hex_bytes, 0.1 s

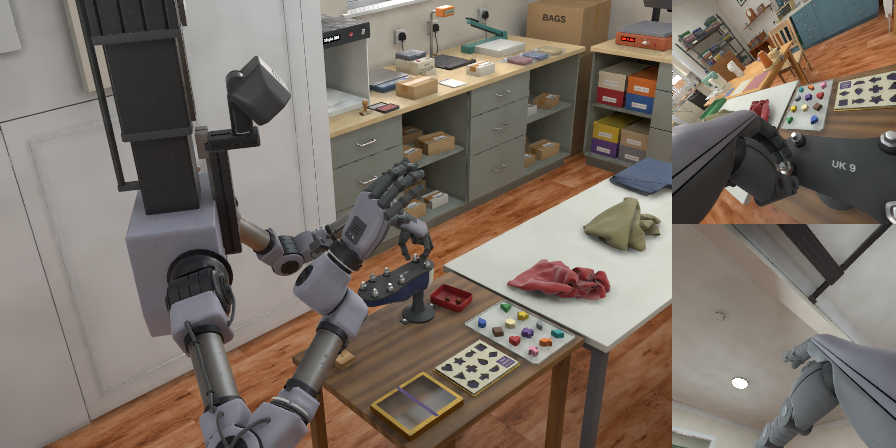R 88 512 1088, 84 -9 53, 4 -97 -23, 96, tips 15 -12 123, 26 105 124, 5 106 125, -16 106 122, -40 102 103. L 166 1042 1772, -1 100 -1, -99 -1 11, 25, tips 15 -27 124, 22 -67 125, 5 -67 125, -11 -40 65, -27 -38 59. Base. Camera 1232, -3 46 89, 100 7 0

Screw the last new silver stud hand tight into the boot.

8008008008008008000008008008008008008008008008008008008008008008007F67FE80180E805536BDD800800800800800800800800800800800800800800800800800800
